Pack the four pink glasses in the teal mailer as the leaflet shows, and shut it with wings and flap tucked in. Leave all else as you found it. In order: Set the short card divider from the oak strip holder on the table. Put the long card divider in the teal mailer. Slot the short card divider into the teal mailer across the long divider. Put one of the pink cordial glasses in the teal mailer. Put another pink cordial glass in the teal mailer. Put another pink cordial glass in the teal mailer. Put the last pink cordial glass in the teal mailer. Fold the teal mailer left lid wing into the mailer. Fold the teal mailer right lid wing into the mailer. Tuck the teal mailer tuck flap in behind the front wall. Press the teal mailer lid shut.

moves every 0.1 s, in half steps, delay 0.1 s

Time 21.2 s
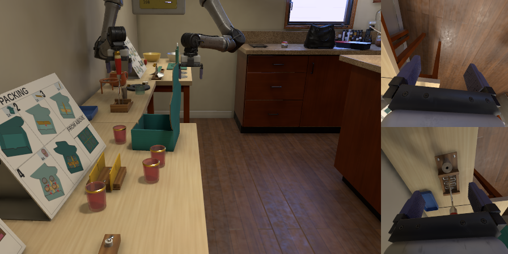C520 R410575638500600500600500502094e374557706 L498582640500600500600500502094e557541696

hold
R500496500 L500496500
R500486500e500486500 L500486500e500486500
R500474500e500472500 L500474500e500472500
R501460499e500460500 L500460500e500460500
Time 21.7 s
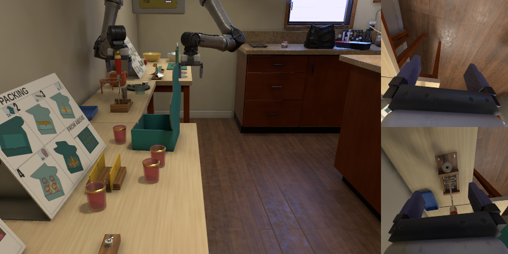C520 R410573638500600500600500502094e374556706 L498580640500600500600500502094e557540696

R500452500e501458499 L500450500e501456499
R500446500e501456496 L500446500e501454499
R500450500e500456497 L501452499e500456500
R500456500e500456500 L500456500e500456500
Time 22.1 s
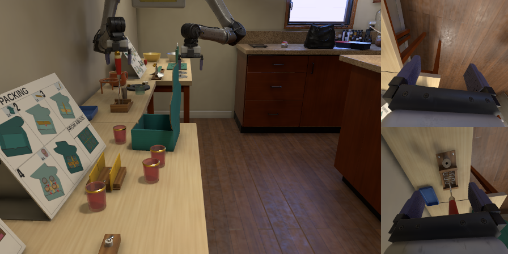C520 R410563638500600500600500502094e374547706 L498570640500600500600500502094e558531696

R500458500e500456500 L500458500e500456500
R500458500e500456500 L500458500e500456500
R500456500e500456500 L500458500e500456500
R500458500e500456500 L500458500e500456500
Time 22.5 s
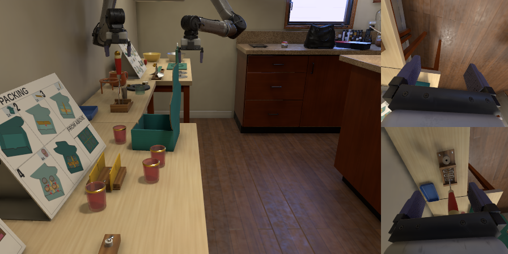C520 R410554638500600500600500502094e374538706 L498561640500600500600500502094e558522696

R500456500e500456500 L500454500e500456500
R500456500e500456500 L500454500e500456500
R500456500e500456500 L500456500e500456500
R500458500e500456500 L500458500e500456500
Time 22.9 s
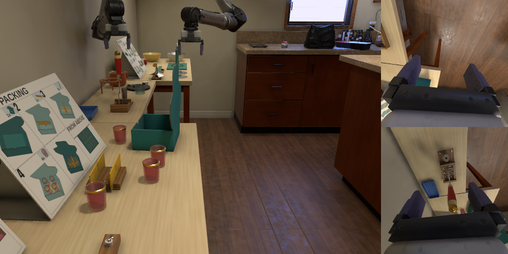C520 R410545638500600500600500502094e374529705 L498552640500600500600500502094e558513696

R500460500e500456503 L500460500e499456501
R500468500e499456504 L500468500e497458503
R500480500e499470504 L500480500e497470503
hold
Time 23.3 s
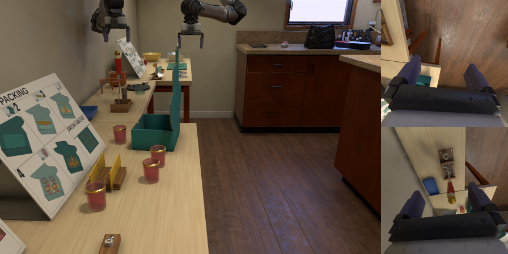C520 R410537638500600500600500502094e374520706 L498544640500600500600500502094e557504696

hold
hold
hold
R500498500
R501498496
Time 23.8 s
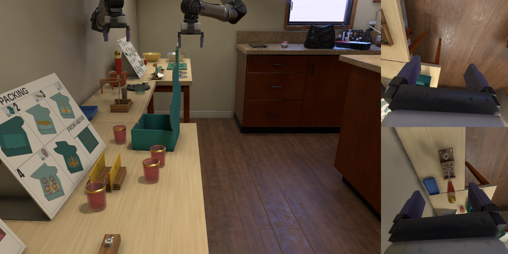C520 R410537638500600500600500502094e374518706 L498544640500600500600500502094e557502696

R507498484
R515500464
R529500439 L500500500
R537498419
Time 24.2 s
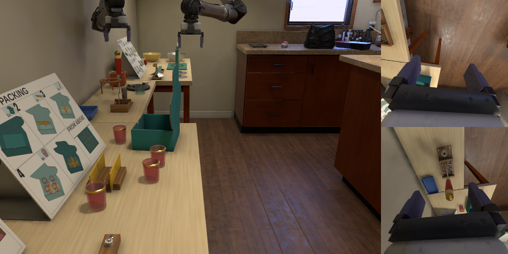C520 R412537633500600500600500502094e375518703 L498544640500600500600500502094e557502696

R543498405
R541498403
R541498406
R537498419
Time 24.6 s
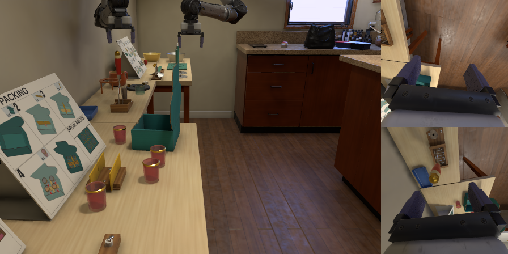C520 R420537614500600500600500502094e384512687 L498544640500600500600500502094e557502696

R526500442
R515500467
R505500486
hold
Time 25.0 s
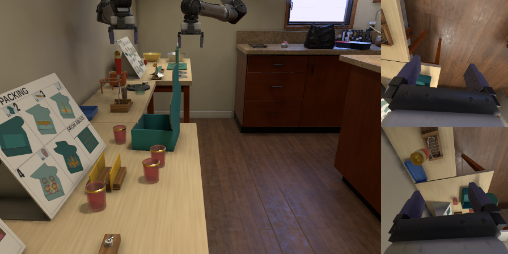C520 R425537604500600500600500502094e391506677 L498544640500600500600500502094e557502696

hold
hold
B501500501
B504500503
B509500508
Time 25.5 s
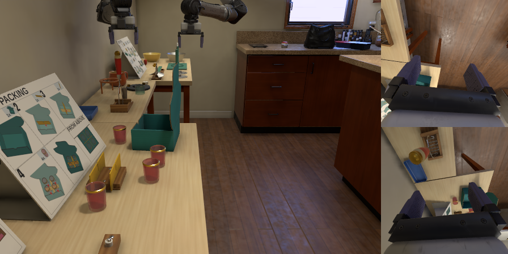C520 R426537603500600500600500502094e391506676 L498544640500600500600500502094e557502696

B515500513
B521500519
B526499523
B532499528
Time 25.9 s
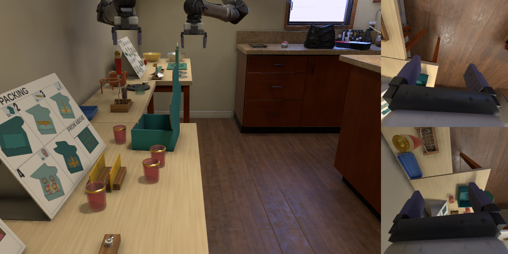C520 R431537596500600500600500506094e394506669 L503544636500600500600500506094e559502695

B537498532
B543497537
B548495540
B553493544
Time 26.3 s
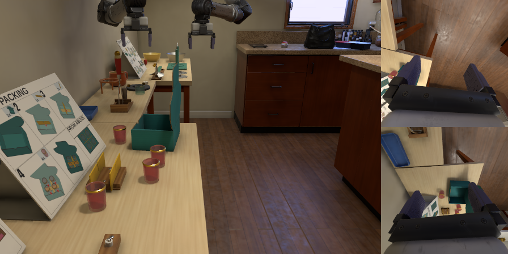C520 R445537579500600500599500516094e400506649 L512544625500600500599500516094e563502690

B557491548
B560489551
B564486553
B567482555
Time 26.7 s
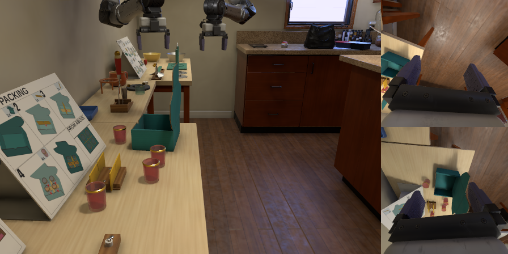C520 R465537555500600500596500529094e411506619 L525544610500600500596500529094e566502681

B569479558
B570475559
B571472560
B571468561
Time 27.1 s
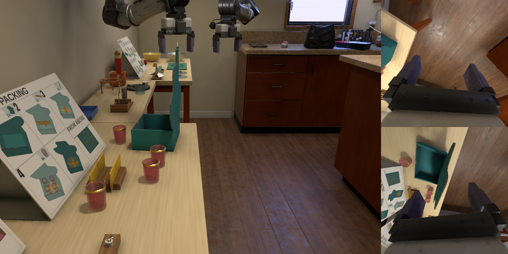C520 R489537529500600500589500545094e425506584 L539544593500600500589500545094e568502671

B569465561
B567462561
B565460560
B562458559
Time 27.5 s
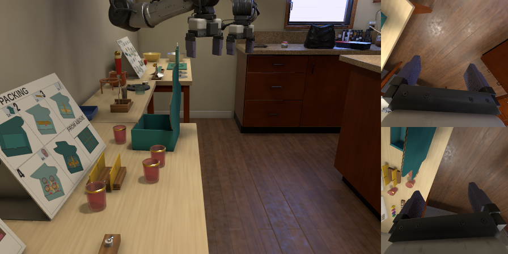C520 R513537505500600500580500560094e441506549 L551544577500600500580500560094e567502659

B558457557
B554456556
B549456554
B545457551
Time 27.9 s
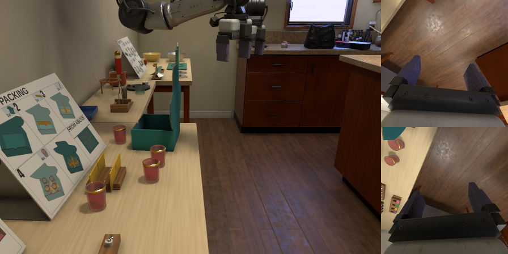C520 R534537487500600500569500572094e457506518 L560544564500600500569500572094e562502647

B540459548
B535461545
B531463541
B527466537
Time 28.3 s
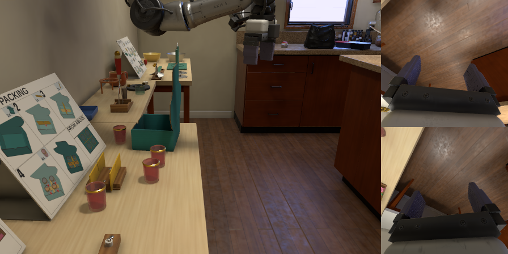C520 R549537476500600500559500581094e470506495 L564544556500600500559500581094e556502638

B523469533
B518473528
B515478524
B512483519
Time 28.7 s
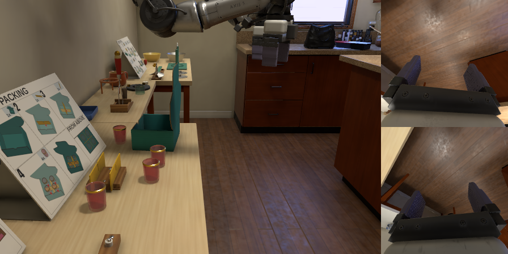C520 R559537469500600500551500586094e478506480 L566544550500600500551500586094e551502631

B508487514
B504491509
hold
hold
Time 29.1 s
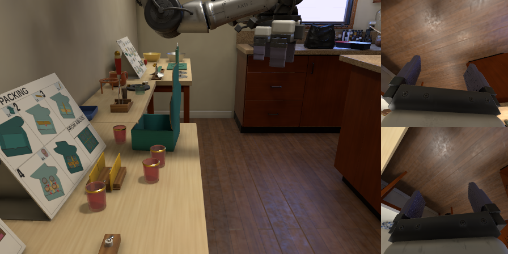C520 R562537467500600500548500588094e482506474 L567544549500600500548500588094e548502628

hold
hold
hold
hold
R486506497500492500460
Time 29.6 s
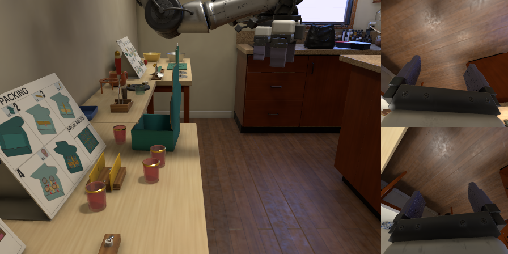C520 R562537468500600500548500588094e482506474 L567544549500600500548500588094e548502628

R469512492500484500460
R440526484500470500460
R421534478500460500500
R403540473500452500500
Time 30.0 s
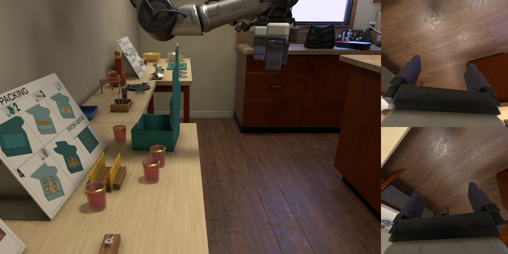C520 R556539466500600500538500593094e476509472 L567544549500600500548500588094e548502628

R398542473501448501460
R394544472501446501460
R392544470500444500460
R394544472500446500467
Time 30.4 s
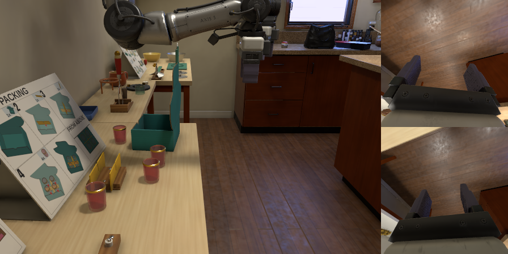C520 R536548460500600500502500600059e455512462 L567544549500600500548500588094e548502628

R396542472500446500500
R398542473500446500500
R396542472500448500500
R398544473501448501500
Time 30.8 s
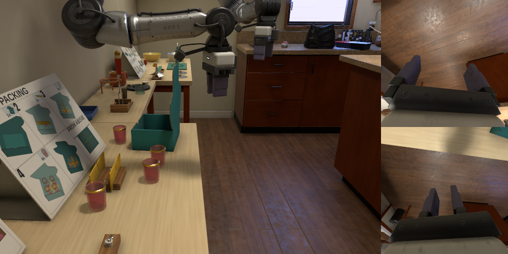C520 R514556454501600500464500593026e432509453 L567544549500600500548500588094e548502628

R398542473501448501500
R398542473500446500500
R396542472500446500500
R398542473500448500500
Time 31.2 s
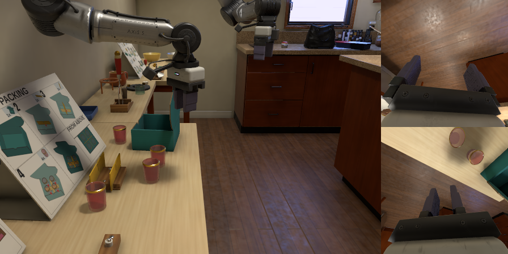C520 R493565449500600500432500573026e414500445 L567544549500600500548500588094e548502628

R398540473500448500500
R394542472500446500500
R392544470500444500500
R396542472500444500500
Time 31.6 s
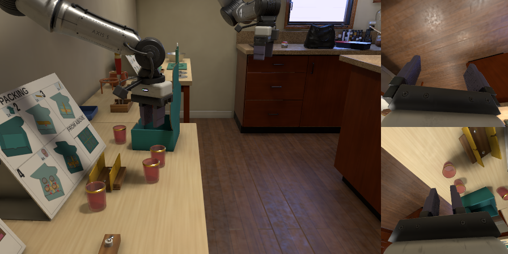C520 R472574443500600500409500542026e400488439 L567544549500600500548500588094e548502628

R402540474500446500500
R418532478500456500500
R436526482500468500500
R463516489500482500500
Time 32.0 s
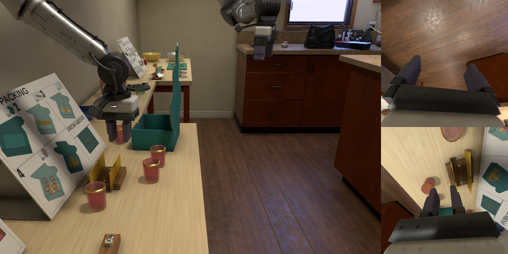C520 R452582437500600500400500506026e394478435 L567544549500600500548500588094e548502628

R482508496
R494502500
hold
hold
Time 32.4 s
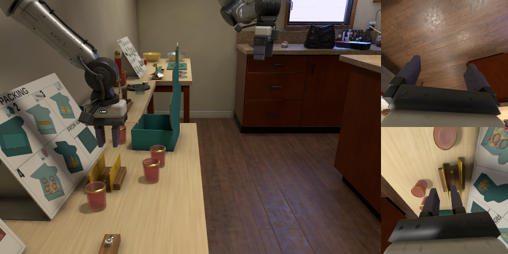C520 R446584436500600500400500498026e392477434 L567544549500600500548500588094e548502628

hold
R500510506
R500522514
R500542528
R502558538
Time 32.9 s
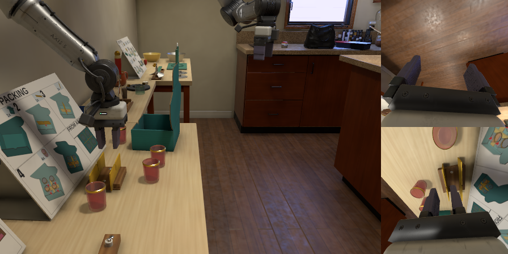C520 R446586437500600500400500498026e393478436 L567544549500600500548500588094e548502628

R501570540
R500572537
R499564524499500499500
R502554513499500499474e516542535
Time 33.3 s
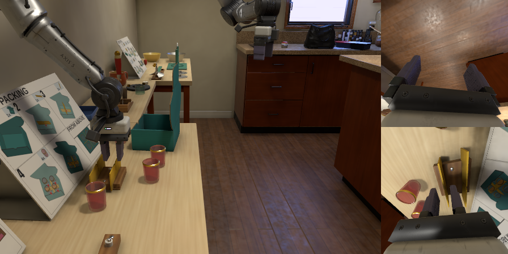C520 R446600444500600500400500498026e395490443 L567544549500600500548500588094e548502628

R501536504
R500520503
R499506499
R499502499
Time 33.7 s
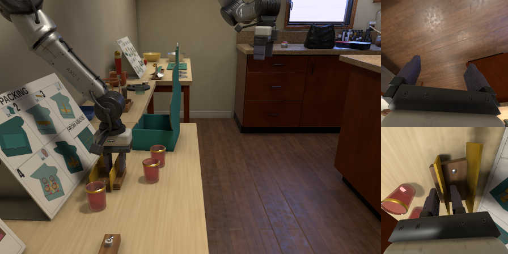C520 R447608446501600500400501498025e398496448 L567544549500600500548500588094e548502628

hold
hold
hold
hold
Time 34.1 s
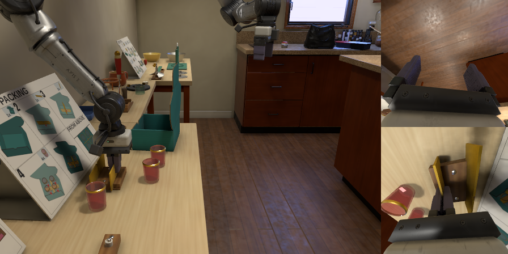C520 R447608446501600500400501498003e398496448 L567544549500600500548500588094e548502628

R500486500 L489500492494496506460
R501468501501500499500 L474500478487492516460
R507444504506502494500 L449502455478484531460
R520428511511504489500 L430500437469478543460
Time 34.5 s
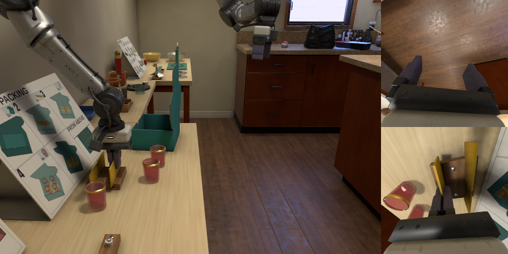C520 R447604446501600500400501498003e397494447 L563544546493600494544509589084e546503628

R537418528522506477500 L417500430467474551460
R554416545535510464500 L414498430467474554460
R569416553543512456500 L416496429468474556464
R573418554546512456500 L416494429471476558500
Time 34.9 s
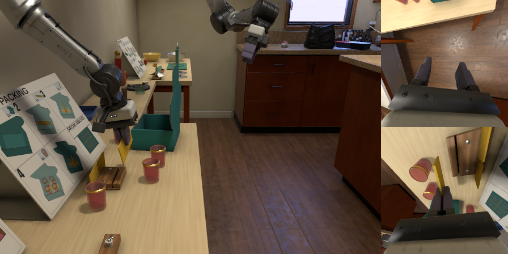C520 R456587453520596518402520506003e392483440 L547544532462587467518542589048e536511623

R570424551545512457500e498474482 L420494433474480558500
R567430551543512461500e485500510 L428492439477482555500
R570432554543512461500e469530543 L427492440478484554500
R577428558549510458500e468552567 L424492437478486560500
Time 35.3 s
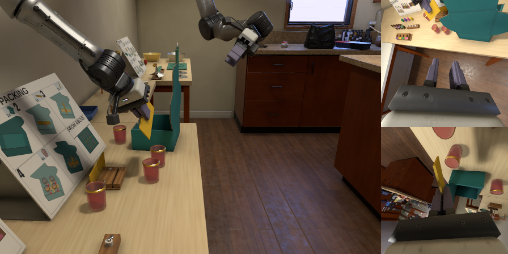C520 R469572464548577542412541523003e391478436 L531542518438558447485558580026e523518616

R581424560552510455500 L423492436478488563500
R581426560553508457500 L424490437480492564500
R581432560553506457500 L434492444481494557500
R581436560555506458500 L449492455485496547500
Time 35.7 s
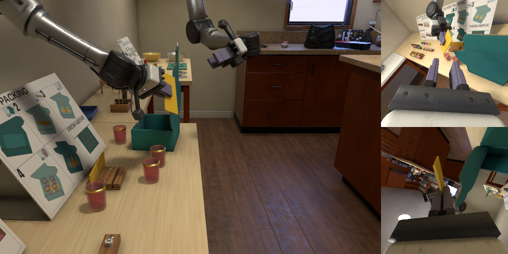C520 R485557476568541561428552545003e386490451 L515540505425518436454556569026e509522605

R573444554548504463500e538572573 L466494472490498530500
R559456543538502470500e538556559 L483498486
R539470526524500481500e526540548 L493500493500500503500
R521484515513500493500e513526535
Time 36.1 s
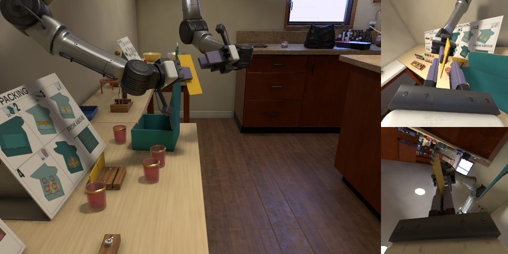C520 R499546486575504566442551563003e393504466 L509539499425500434443550565026e501523598

R507494507504500499500
hold
hold
L496500496
L490500490499500501500
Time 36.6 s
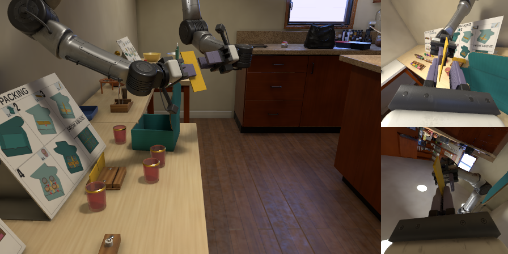C520 R501545488575500566443550565003e394508470 L509539499425500434443550565026e501523598

L477500480
L469500475497500503500
L467500474
L471500475499500501474
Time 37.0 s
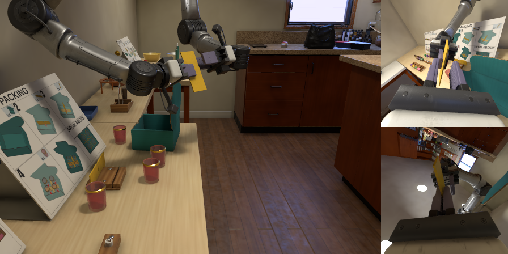C520 R501545488575500566443550565003e394508470 L505539496425499434443550565026e499523595

L480498483
L489500492
hold
L499500499
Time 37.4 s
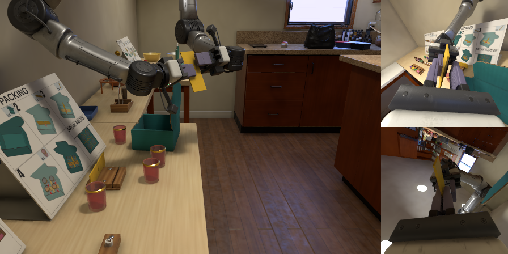C520 R501545488575500566443550565003e394508470 L501539492425498434442550565023e497523593

hold
hold
hold
hold
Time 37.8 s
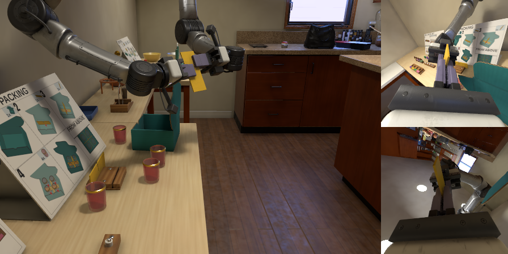C520 R501545488575500566442550565003e394508470 L500539492425498434442550565002e497523592

R501500499500500500519
hold
hold
R500500500
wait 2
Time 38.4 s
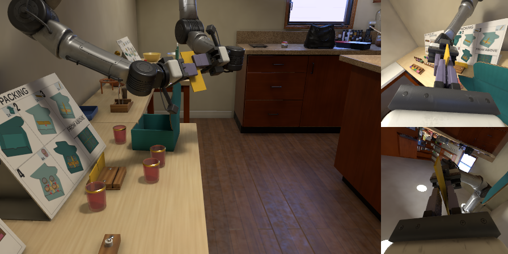C520 R501545487575500566442550565021e395508470 L500539492425498434442550565002e497523592

R496500496
R486500489
R473504473501502504505
R458508457504502510500
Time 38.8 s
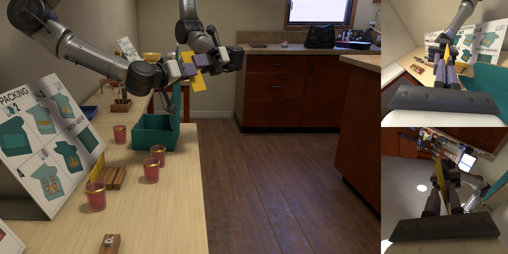C520 R500545487575500566443550565022e394507470 L500539492425498434442550565002e497523592

R455520440512504531500
R461538428521506556500e485452429
R469552423529512576500e499444409
R474558421531518586500
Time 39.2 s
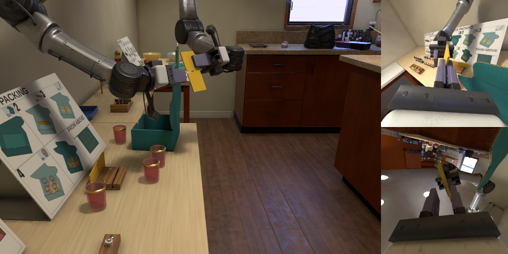C520 R491550475575512565436531570027e389501462 L500539492425498434442550565002e497523592

R469560425532526590500
R464560431531534592500
R457560441531542592500e523434419
R448558453527550590500
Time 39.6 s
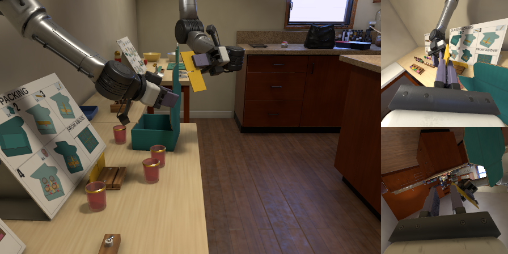C520 R485562460569544558447475581027e392489445 L500539492425498434442550564002e497523592

R443552467521554582500
R442542482515552568500
R445536491511548558500
R453528496508542547500
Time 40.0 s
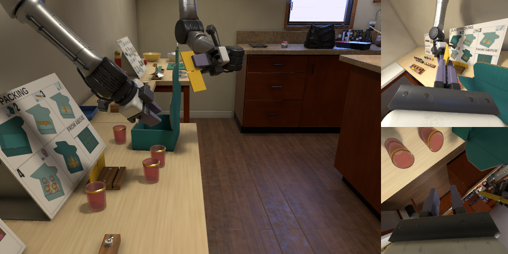C520 R474573452554572545502446584027e397477432 L500539492425498434442550565002e497523592

R465518499505532532500
R470514505503524523500
R473514505502522521500e529480478
R475512503503522520500
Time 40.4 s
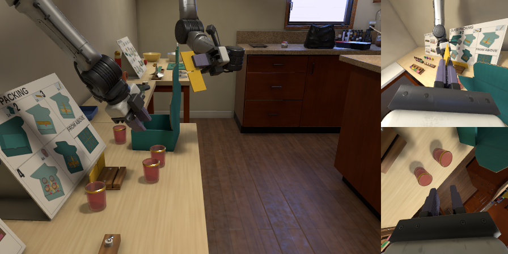C520 R466577452543583535536448578027e402471426 L500539492425498434442550565002e497523592

R475510503503522520500
R470512505502522521500
R469514506500526523500
R460518506499534527500
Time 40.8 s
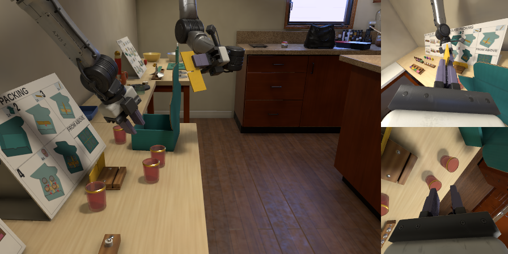C520 R461579453536588530554453570027e405468424 L500539492425498434442550565002e497523592

R452522509498542528500
R449522509496544530500
R442524511492554534500
R431528511486568540500
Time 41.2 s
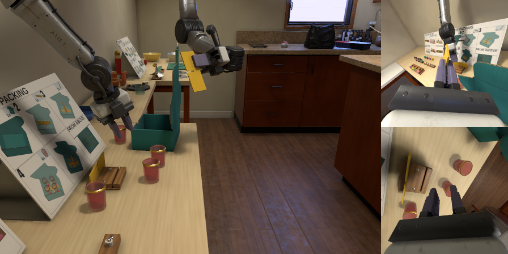C520 R451583454525595521579467552027e397472429 L500539492425498434442550565002e497523592

R425530514485572538500e448536556
R434526514483564531500e455534554
R451518508486546523500
R473510505492524511500
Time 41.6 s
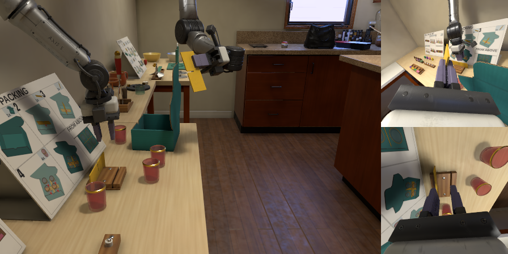C520 R437589457506600504599494512027e387478439 L500539492425498434442550565002e497523592

R487506502499508504500
hold
hold
hold
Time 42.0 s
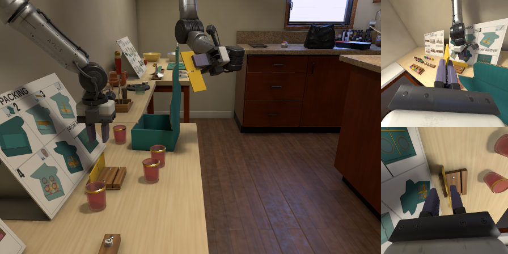C520 R433590457500600500600500501027e385480442 L500539492425498434442550565002e497523592

R500506494
R500514486
R500530475
R500542466
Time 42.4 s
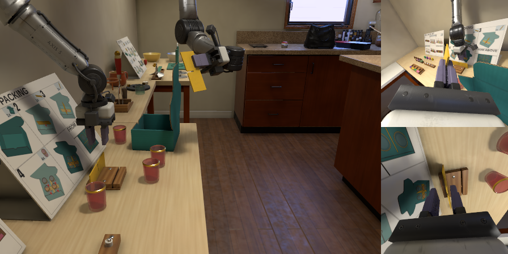C520 R433592455500600500600500501027e386480442 L500539492425498434442550565002e497523592

R498552465499500501500
R498554470
R500552483
R500542492500500500473
